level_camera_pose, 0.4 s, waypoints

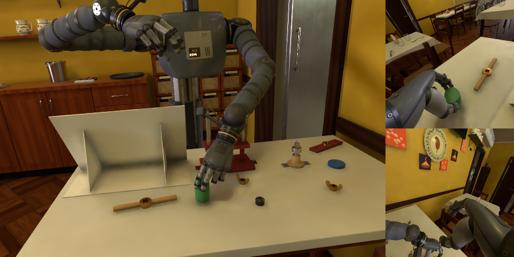R -55 31 704, 58 82 1, 49 -33 -81, 59, tips 15 10 124, 24 84 125, 6 84 125, -10 40 66, -22 39 60. L 4 399 673, -36 93 10, 27 0 96, 37, tips 15 -20 124, 23 -72 125, 6 -72 125, -10 -40 62, -21 -40 56. Camera 465, -2 33 95, 100 6 0
R486508426558582501549467419059t500500500i500500500m500500500r500500500l500500500 L501600418464593510527500596037t500500500i500500500m500500500r500500500l500500500

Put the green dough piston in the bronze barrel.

L503580423464593512531500595022t503470491i498516496m500515495r500499495l500499497
